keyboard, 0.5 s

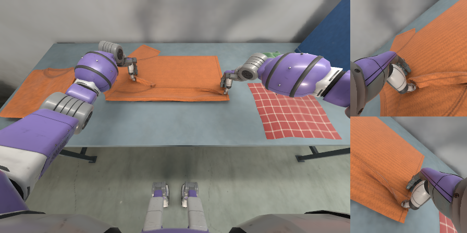R 267 492 435, 1 99 -11, -1 11 99, 38, tips 15 19 125, 21 73 126, 4 71 125, -13 74 123. L -238 492 531, 0 100 -8, 1 -8 -100, 38, tips 15 -20 124, 21 -74 125, 4 -71 125, -13 -71 122. Base. Head 0 62. Camera 1322, 0 88 47, 100 0 0

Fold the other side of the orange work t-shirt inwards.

R> a1 w8 i5 z4 thumb 0 4 0 index 0 -4 0 middle 0 -1 0 ring 0 2 0 L> w10 i4 z4 thumb 0 -5 0 index 0 3 0 middle 0 2 0 ring 0 -4 0
